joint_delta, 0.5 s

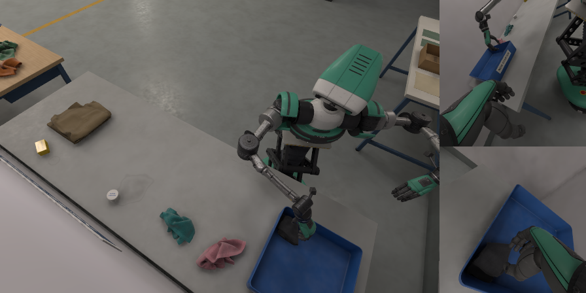R joints 96 39 -87 85 94 -70 -14, 556 -117 131, -14 -20 -97, 51 83 -25, 33, tips 15 23 124, 21 71 125, 4 71 125, -13 72 122, -27 73 109. L joints 123 107 -104 114 119 -82 -58, 349 391 183, 1 0 -100, -39 92 0, 67, tips 15 -5 124, 21 -88 125, 4 -88 125, -13 -88 121, -27 -89 109. Torso joints 241. Base. Camera 877 -496 1161, -57 -1 -82, -9 99 5

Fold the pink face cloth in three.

R556464501431495460592514t500493500i500507500m500507500r500507500l500507500 L500500500500500500500500t500500500i500500500m500500500r500500500l500498500 B500500500
